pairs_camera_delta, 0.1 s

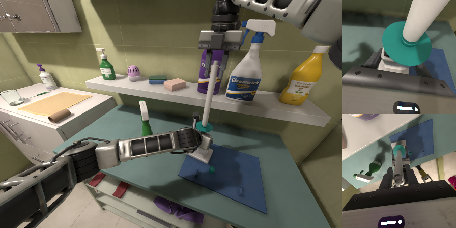R 142 -132 408, 0 83 56, 85 29 -43, 34. L 140 110 566, 44 16 88, 83 31 -47, 79. Base. Camera 513, 0 -84 -55

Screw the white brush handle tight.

R: position x=+0 y=+0 z=+0 rotation rx=+0.0 ry=+10.0 rz=+6.6 grip=-19 | L: position x=+0 y=+0 z=+0 rotation rx=+0.0 ry=+0.1 rz=+0.0 grip=-9 | base forward=+0 left=+0 turn_left=+0.0
